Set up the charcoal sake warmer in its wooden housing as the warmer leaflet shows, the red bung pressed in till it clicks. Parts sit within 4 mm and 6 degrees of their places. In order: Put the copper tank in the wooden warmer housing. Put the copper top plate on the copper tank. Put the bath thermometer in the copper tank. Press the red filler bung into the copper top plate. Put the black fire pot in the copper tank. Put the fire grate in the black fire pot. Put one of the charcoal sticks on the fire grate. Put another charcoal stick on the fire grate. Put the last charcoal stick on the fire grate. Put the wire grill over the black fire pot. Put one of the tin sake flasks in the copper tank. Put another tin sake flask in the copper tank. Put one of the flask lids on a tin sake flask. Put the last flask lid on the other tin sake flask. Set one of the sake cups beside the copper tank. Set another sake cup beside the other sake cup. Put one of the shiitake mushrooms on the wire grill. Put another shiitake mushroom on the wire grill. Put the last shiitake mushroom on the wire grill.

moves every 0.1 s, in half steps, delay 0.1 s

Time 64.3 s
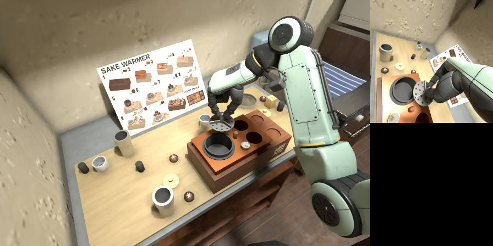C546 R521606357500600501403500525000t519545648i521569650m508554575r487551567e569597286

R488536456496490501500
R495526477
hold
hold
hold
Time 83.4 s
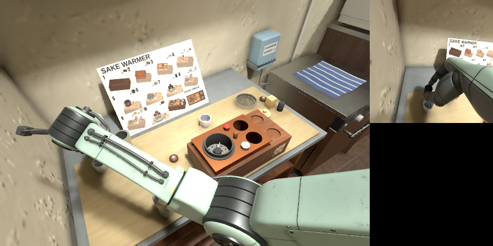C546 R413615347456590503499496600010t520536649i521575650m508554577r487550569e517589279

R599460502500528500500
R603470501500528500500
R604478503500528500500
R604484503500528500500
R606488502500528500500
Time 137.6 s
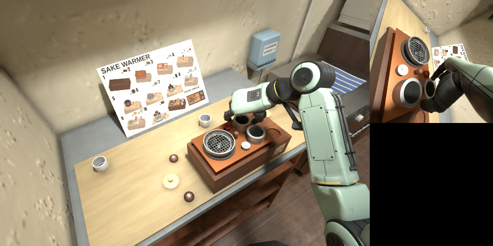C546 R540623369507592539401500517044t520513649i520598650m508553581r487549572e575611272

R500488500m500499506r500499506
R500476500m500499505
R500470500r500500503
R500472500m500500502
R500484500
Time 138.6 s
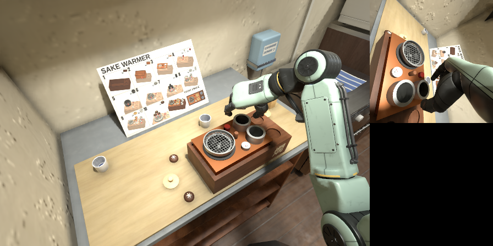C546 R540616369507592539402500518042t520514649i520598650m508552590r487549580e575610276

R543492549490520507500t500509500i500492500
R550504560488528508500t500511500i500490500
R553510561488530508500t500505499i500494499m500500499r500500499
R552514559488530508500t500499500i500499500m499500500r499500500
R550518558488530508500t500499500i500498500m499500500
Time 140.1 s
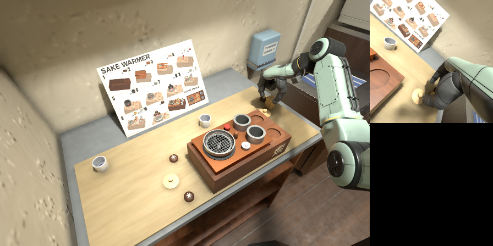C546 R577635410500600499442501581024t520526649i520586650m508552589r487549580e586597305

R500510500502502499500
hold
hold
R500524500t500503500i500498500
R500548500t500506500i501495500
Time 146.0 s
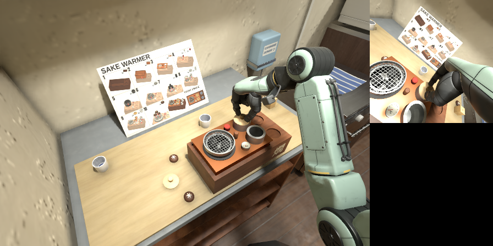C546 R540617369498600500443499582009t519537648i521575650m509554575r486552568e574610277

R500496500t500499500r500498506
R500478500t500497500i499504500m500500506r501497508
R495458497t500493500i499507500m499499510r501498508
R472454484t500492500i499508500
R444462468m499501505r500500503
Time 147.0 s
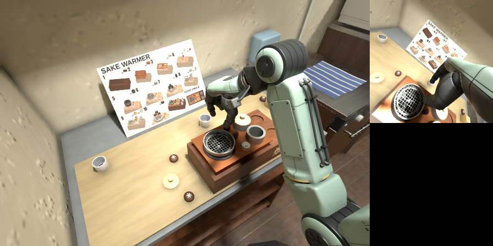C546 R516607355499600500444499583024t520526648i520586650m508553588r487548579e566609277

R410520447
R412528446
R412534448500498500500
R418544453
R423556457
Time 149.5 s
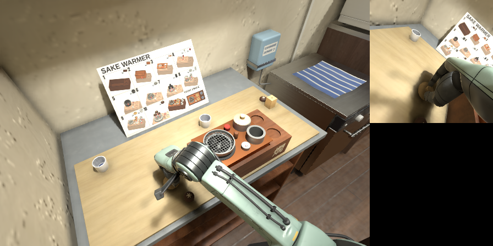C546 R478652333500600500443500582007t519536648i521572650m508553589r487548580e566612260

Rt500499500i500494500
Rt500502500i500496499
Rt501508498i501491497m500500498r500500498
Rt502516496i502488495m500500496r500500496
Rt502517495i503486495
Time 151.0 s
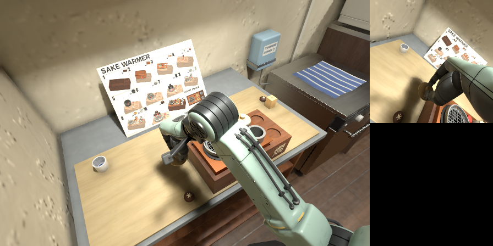C546 R488618336499600500443499582004t519538648i523569651m508553578r487550569e561611266

R584444528
R591456530r500502499
R596466532
R599478534
R601486533
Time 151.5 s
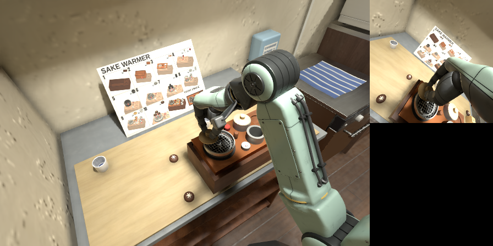C546 R512605344499600500443499582004t519538648i523569651m508554576r486552567e564611271

R603496533
R603504533
R601514533
R594526531t504516495
R570538524
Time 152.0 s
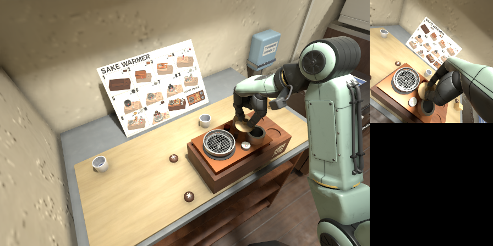C546 R540606353499600500443500582004t519538648i523569651m508554576r486552567e572611273

R544542513
R521526506
R504508501
hold
hold
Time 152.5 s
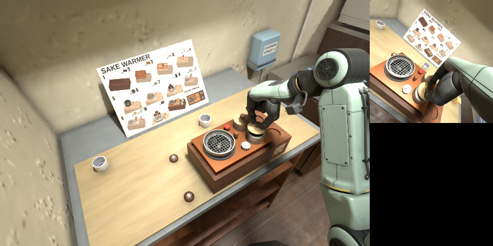C546 R548612356500600500443500582004t520538648i523569651m508554576r486552567e576612270

R502506499503500501500
R503512497
R503514497501500502500
R499514498
R500514500
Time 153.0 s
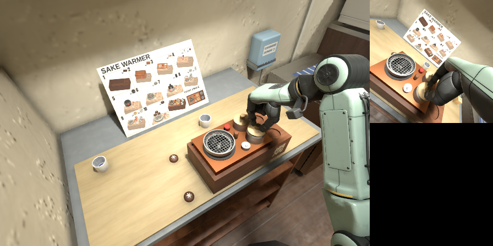C546 R549615355499600501443499582004t520538648i523569651m508554576r486552567e576612267

R500510500
R500504500
hold
hold
Rt501508498i500492497
Rt499500500i500499500
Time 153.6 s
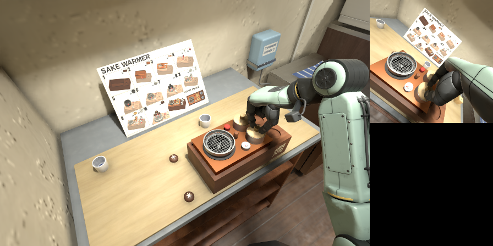C546 R549617355499600501443499582004t520538648i523569651m508554576r486552567e577613265

Rt500499500i500501500
hold
Rt501500500i500501500
Rt500499500i500501500
Rt501495500i500505500m500500501r500500501
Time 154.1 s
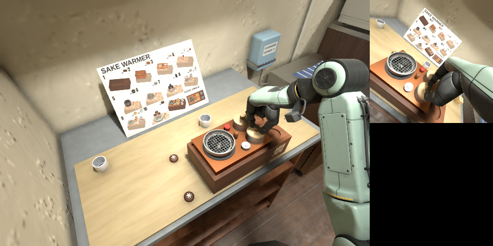C546 R549617355499600501443499582007t520536649i522571651m508554576r486552567e577613265

Rt500493500i499509499m500501504r500498505
Rt500496500i499507499m500500506r500499506
Rt499499500i498504500m500499505r500499506
R500496500i499502500m500496506r500499506
R500478500t500497500i499504500m500498506r500498505
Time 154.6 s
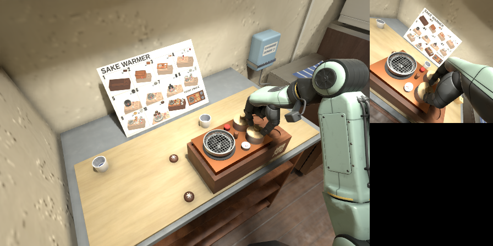C546 R549617355499600501443499582017t520531649i521579650m508554582r486551573e577613265

R496460499t500493500i499507500m500499505r500498505
R470454499t500490500i499510500
R439456498t500489500i499511500m500501502
R413470496t500488500i500511500m500501502
R398486497t500488500i500511500
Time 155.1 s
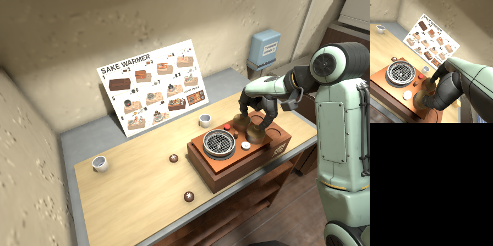C546 R542607355499600501443498582030t519522649i520590650m508552588r486548580e574611272

R394496496i500509500
R396502495t500496500
R396504495
R396506495
R394510496
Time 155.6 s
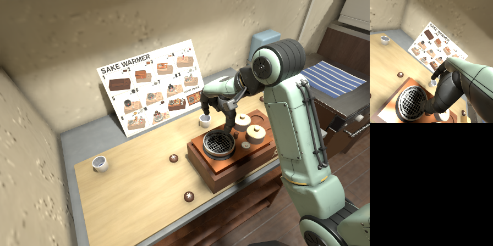C546 R513606354500600501443499582048t519510649i519602650m508552590r486548580e564609277

R396512495500500500500
R396512495
R396514495
R396516495
R396518497
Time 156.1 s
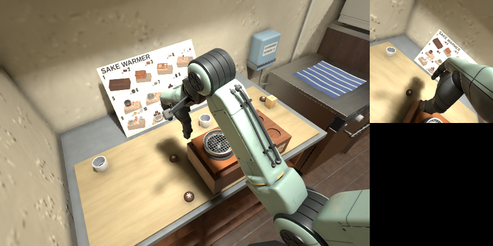C546 R484609352500600500443500582049t519510649i519602650m508552590r486548580e551605281

R396520497
R396520497
R398522497
R398524497
R398526497
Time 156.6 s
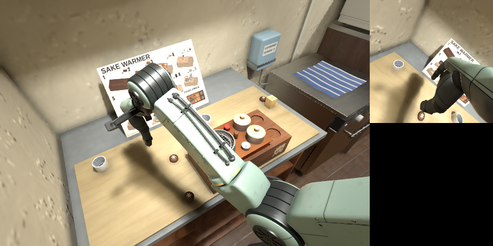C546 R456614351501600500443500582049t519510649i519602650m508552590r486548580e536599283

R398528497501500502500
R400532496
R403536497
R413540498
R422544499
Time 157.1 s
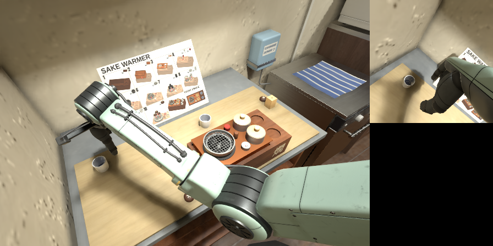C546 R428623350501600500443501582048t519510649i519602650m508552590r486548580e519588285

R439548500
R458552499501502502500
R479542500
R494520502
hold
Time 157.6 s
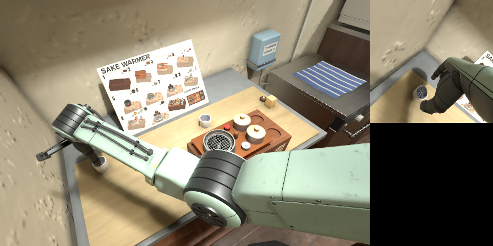C546 R412635349501600500443501582048t519510649i519602650m508552590r486548580e509578287

hold
R501500502
hold
R500506500t500503500i500499500
R501526502t500506500i500496500
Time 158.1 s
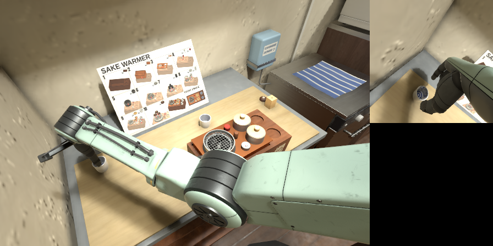C546 R412635349500600500443500582048t519510649i519602650m508552590r486548580e509578287

R501544504500498500500
R501550504t500505500i500496500
R501548502501500502500t500504500i500496500
R500534500t500504500i500495500
R500520500t500504500i500495500
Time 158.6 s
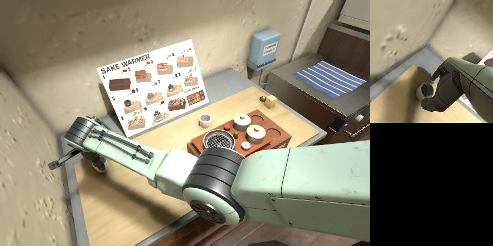C546 R413646350500600500443500582039t519517649i520597650m508552590r486548580e509577288

Rt500504500i500495500
Ri500494500
Rt500504500i500494500
Rt500504500i500494500
Rt500504500i500494500
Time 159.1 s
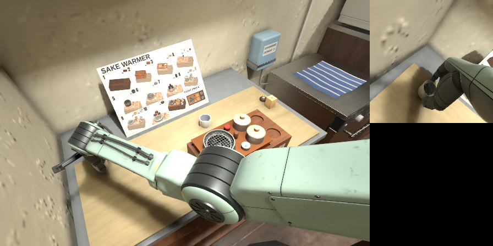C546 R413649350500600500443500582030t519522649i520589650m508552590r486548580e508577288

Rt500501500i500497500
Rt501506499i501492498m500500498r500500499
Rt501512498i502487497m500499496r500500496
Rt501516497i502485497
Ri502486497m500500496r500500496
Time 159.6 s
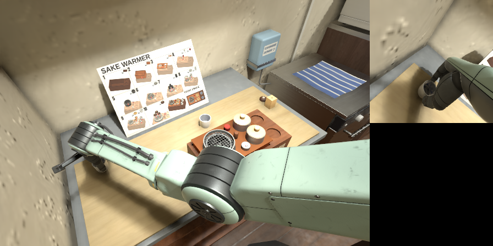C546 R412649350500600500443500582026t519523649i520585650m508552587r486548577e509577288

R502494499t501517497i502485497m500500496r500500497
R506472500m500500496r500500497
R513450500m500500496r500501497
R528436502m500500496r500501497
R541436504499502498500
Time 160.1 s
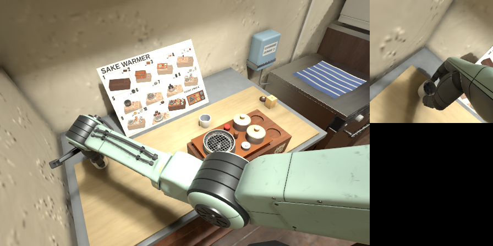C546 R414641350499600500443499582025t519524649i520585650m508552581r486549572e511580287

R554438506499504498500m500501497r500501497
R568440508
R578444509497504499500
R587446508497506499500m500501498r500501498
R593450508499506498500
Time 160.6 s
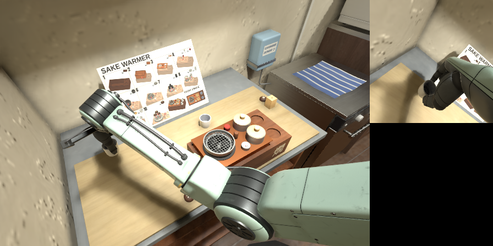C546 R432625352499600500446499584026t519524649i520585650m508553577r486550569e522590285

R595454510499504498500
R595458510499504498500
R598460511499504496500
R600462510499506496500
R602464510497506499500
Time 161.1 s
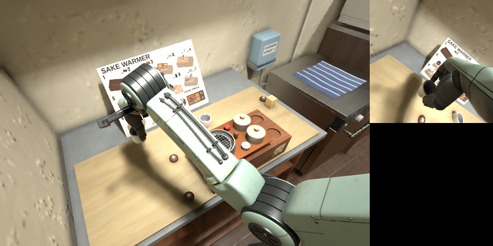C546 R458612354499600501449499586026t519524649i520585650m508554576r486551567e535598284

R602466510497504499500
R602468512499504498500
R602472512499506496500
R602474512499506496500
R602474510499504498500
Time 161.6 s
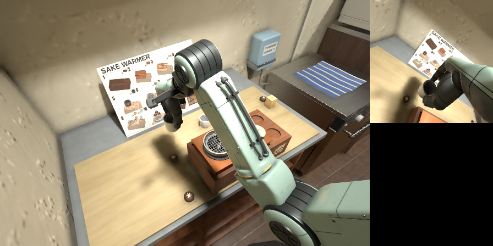C546 R486604357499600500454499589026t519524649i520585650m508554576r486551567e547603284

R604476511499504498500
R606480510497506499500
R606482510497506499500
R604486511499506498500
R604488511
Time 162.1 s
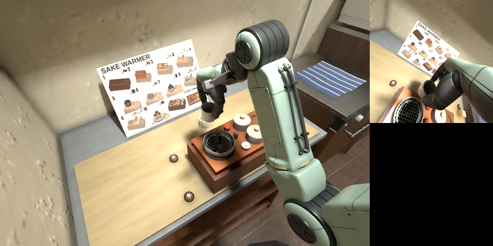C546 R514598359499600500458499591026t519524649i520585650m508554576r486551567e558606285

R606492510499504498500
R608500510499506498500
R606506510499506498500
R604514511499506498500
R602526510
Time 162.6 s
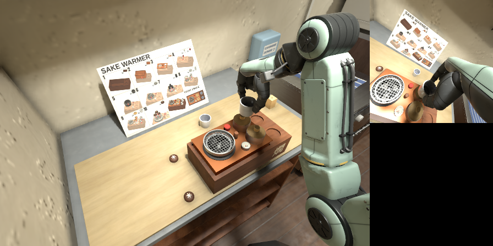C546 R543598362499600501462499592026t519524649i520585650m508554576r486551567e570608284

R595542508499506498500
R582560508499506498500
R565576507499504498500
R545582504
R525576500501502497500
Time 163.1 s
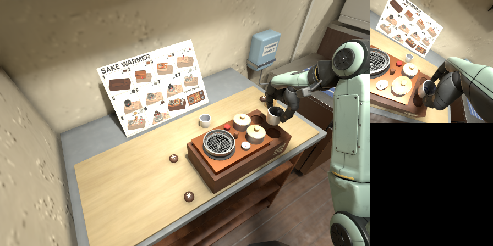C546 R566613364499600499465500594026t519524649i520585650m508554576r486551567e578611274

R510556499
R502528499
hold
hold
R502502499498500501500
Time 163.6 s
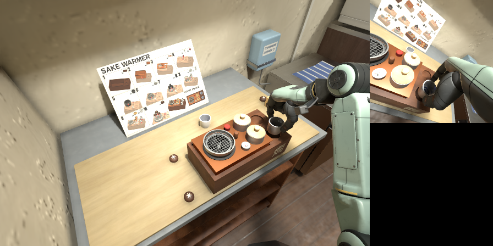C546 R568623365500600500466500594026t519524649i520585650m508554576r486551567e579612266

R503504497
R501506497
R500510500
R500514500
R500516500
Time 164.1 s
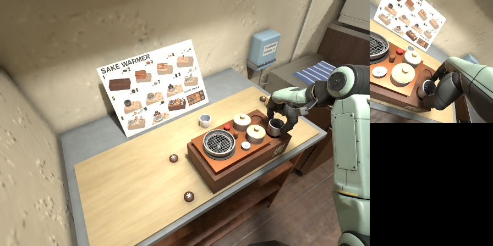C546 R569625364500600499466501594026t519524649i520585650m508554576r486551567e579613265

R500514500t503516497r500501500
R500512500
hold
hold
Rt500512498i501488498
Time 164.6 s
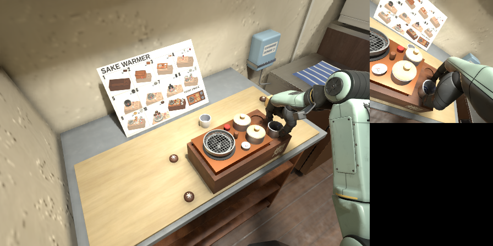C546 R569628364500600499466501594026t521524649i520585650m508554576r486552567e579613264

Rt500504499i500496499
Rt500499500i500501500
hold
Rt500499500i500501500
hold
Rt500497500i500503500
Rt500493500i501508500m500499504r500498503
Rt499494500i500507500m500499507r500497507
Rt499498500i500504500m500500507r500497508
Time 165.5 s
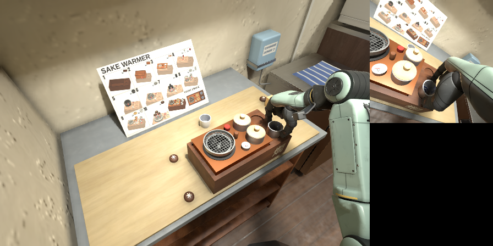C546 R569628364500600499466501594036t520518649i520593650m508553578r486551569e579613263

R500492500m500500507r500498508
R500474500t500498500i500503500m500500507
R494454502t500493500i500507500r500500503
R482438510498502501500i500507500m500500503r500500502
R463434522498504501500
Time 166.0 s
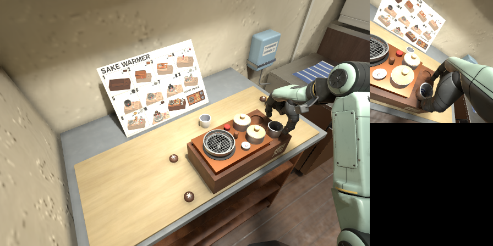C546 R568621365500600499466501594044t520513649i520599650m508553588r486548579e579612266

R439444538500508500500m500500501
R421458550500510500500
R410470554500510500500
R408482554500510500500
R408492554502510499500
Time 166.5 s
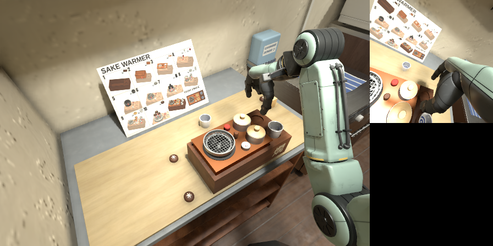C546 R548609377500600498474501597048t520510649i520602650m508553589r486548580e573608284

R408502554503510501500
R410512554503510501500
R412526553503510501500
R417544549503510501500
R428562544502510499500
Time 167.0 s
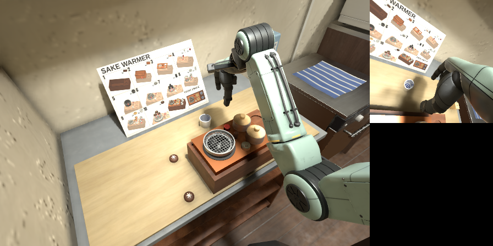C546 R523612391500600498484502599048t520510649i520602650m508553589r486548580e561602296

R446580534502510499500
R463590522504510501500
R480584510
R494564502503502501500
R500534500
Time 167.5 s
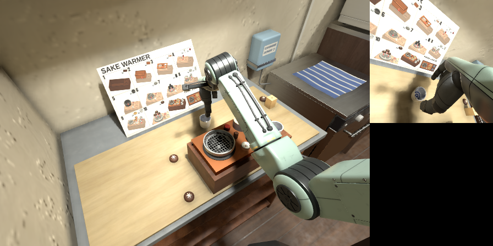C546 R512633398501600499491501600048t520510649i520602650m508553589r486548580e555600296

hold
hold
R502502499
hold
Rt500501500
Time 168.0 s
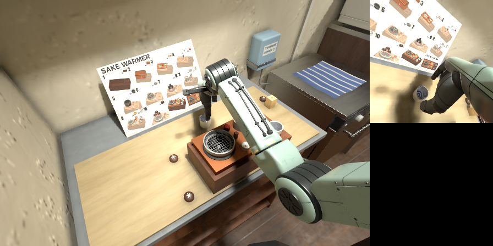C546 R512635398500600499491501600048t520510649i520602650m508553589r486548580e556601295

R502516499t500505500i500496500
R503538501t500506500i500495500
R503552501i500495500
R500552500t500504500i500495500
R500540500503502501500t500504500i500495500
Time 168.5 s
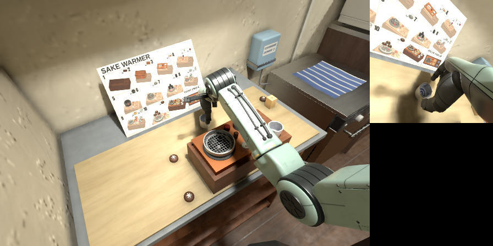C546 R512644399500600499491501600040t520516649i520597650m508553589r486548580e557602294

R500524500t500504500i500495500
R499510498t500504500i500495500
R499504498t500504500i500495500
Rt500504500i500495500
Rt500504500i500495500
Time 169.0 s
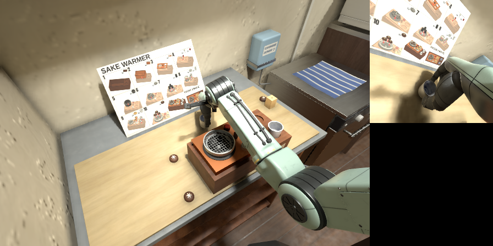C546 R512649399500600500492500600031t520521649i520589650m508553589r486548580e557602292

Rt500504500i500495500
Rt500500499i500499500
Rt501506499i501493499m500500499r500501499
Rt501512498i502488497m500499496r500500496
Rt501515498i502485497
Rm500500496r500500496
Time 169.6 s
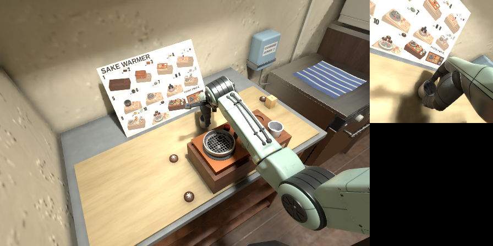C546 R512649399500600500492500600026t520524648i520586650m508552588r486549578e557603292

R500498500t501516497i501486497m500500496r500500497
R502480499m500500496r500500497
R502456499i502485497m500500496r500501497
R511430496m500500496r500501497
R525414492
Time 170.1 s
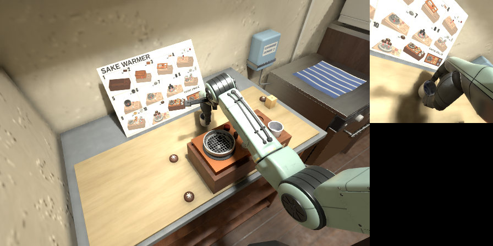C546 R512644398499600500492500600025t519525648i520585650m508552581r486549573e557602292

R539410485m500500497r500501497
R555414481
R566422477m500501498r500501498
R574430475r500501498
R579438471
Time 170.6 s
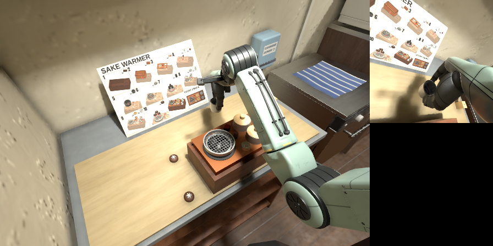C546 R524621394499600501492499600025t519525648i520585650m508552577r486550569e561603293

R585446469m500501499r500501499
R590462467
R594478466
R587510468
R574548475
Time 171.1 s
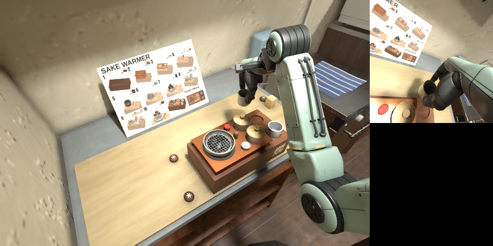C546 R547609386499600501492499600026t519525648i520585650m508554576r486551567e569606290

R549564482
R522564491
R508544498
R502518499
hold
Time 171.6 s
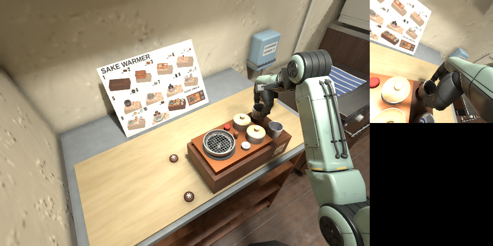C546 R559623382499600500492500600026t519525648i520585650m508554576r486551567e575610279

hold
R499506498
R499512496499500503500
R499516498
R502514499
